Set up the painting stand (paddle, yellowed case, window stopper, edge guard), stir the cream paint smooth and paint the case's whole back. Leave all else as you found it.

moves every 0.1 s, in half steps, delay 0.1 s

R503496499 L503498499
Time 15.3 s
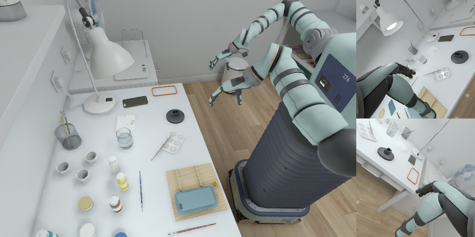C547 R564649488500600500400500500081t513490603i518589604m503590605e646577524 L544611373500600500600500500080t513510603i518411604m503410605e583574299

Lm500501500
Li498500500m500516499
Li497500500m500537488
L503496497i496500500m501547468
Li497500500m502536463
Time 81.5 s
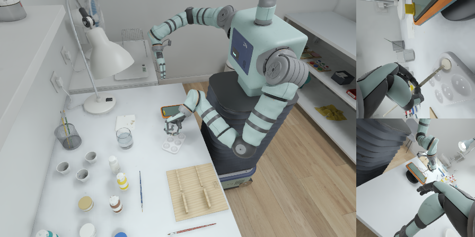C547 R481657486500600500522500402081t513484601i518594602m503595603e522605561 L498673382497571429600500495000t514470590i516455591m505462554e570654357

L515496489
L519496495
L513498499
hold
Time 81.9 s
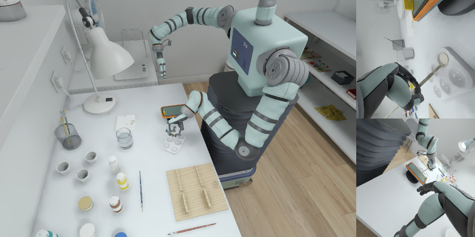C547 R481657486500600500522500402081t513484601i518594602m503595603e522605561 L500673381496571430600500495000t514470590i516455591m505462554e573654355

hold
hold
hold
hold
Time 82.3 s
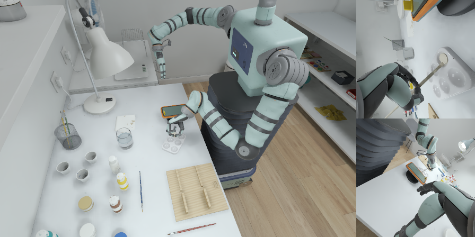C547 R481657486500600500522500402081t513484601i518594602m503595603e522605561 L500673381496571430600500495000t514470590i516455591m505462554e573654355

hold
hold
L498498504
L494494508
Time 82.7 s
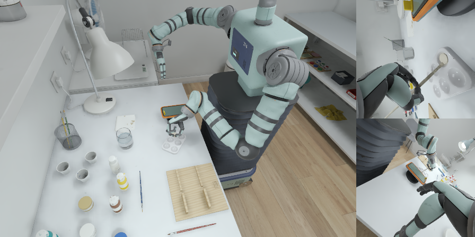C547 R481657486500600500522500402081t513484601i518594602m503595603e522605561 L500673381496571430600500495000t514470590i516455591m505462554e573654355

L494474508t501497499i501504498
L494452510
L485426526e466504547
L476408542500502500500e449502568
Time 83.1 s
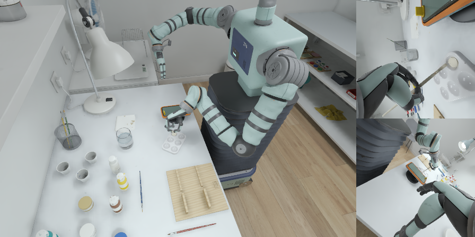C547 R481657486500600500522500402081t513484601i518594602m503595603e522605561 L498666384497571430600500495000t515470591i516455592m505462554e571655359

L475420546500510500500e449496555
L477442545501522498500e455488525
L479462541503540497500
L480478537506554496500
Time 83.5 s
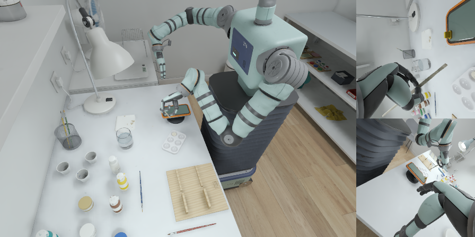C547 R481657486500600500522500402081t513484601i518594602m503595603e522605561 L492651394489572431598499482000t515470591i516456592m505462554e560654370

L483488536506560496500
L481494536506562496500
L481498536509562495500
L481498536509562495500
